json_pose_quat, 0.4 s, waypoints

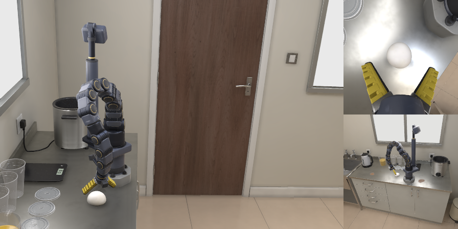R -187 -120 74, 14 38 -92, 95 -33 1, 85. Camera -1114 -1253 953, 72 60 -35, 65 -76 6
{"arm": {"position": [-0.187, -0.120, 0.074], "rotation": [0.117, -0.796, -0.569, -0.169], "gripper": 0.085}}

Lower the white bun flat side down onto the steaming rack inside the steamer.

{"arm": {"position": [-0.184, -0.104, 0.040], "rotation": [0.119, -0.798, -0.565, -0.173], "gripper": 0.075}}
